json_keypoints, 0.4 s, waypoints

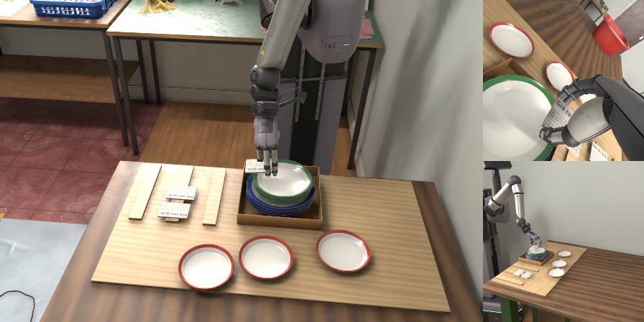R 428 -242 133, 2 9 -100, 97 -26 0, 47, tips 13 10 104, 20 69 105, 5 71 105, -8 35 52. Base. Camera 1228 -450 796, -77 13 -62, 16 99 1
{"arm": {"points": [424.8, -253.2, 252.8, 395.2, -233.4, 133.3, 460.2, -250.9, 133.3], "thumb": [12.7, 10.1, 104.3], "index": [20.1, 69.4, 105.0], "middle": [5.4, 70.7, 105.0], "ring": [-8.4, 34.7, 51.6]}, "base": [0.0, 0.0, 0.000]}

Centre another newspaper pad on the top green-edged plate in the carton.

{"arm": {"points": [424.7, -200.5, 239.4, 403.0, -180.1, 120.3, 453.6, -193.7, 120.2], "thumb": [12.4, 13.4, 104.1], "index": [19.9, 66.5, 105.0], "middle": [5.3, 69.6, 104.9], "ring": [-8.4, 34.7, 51.5]}}
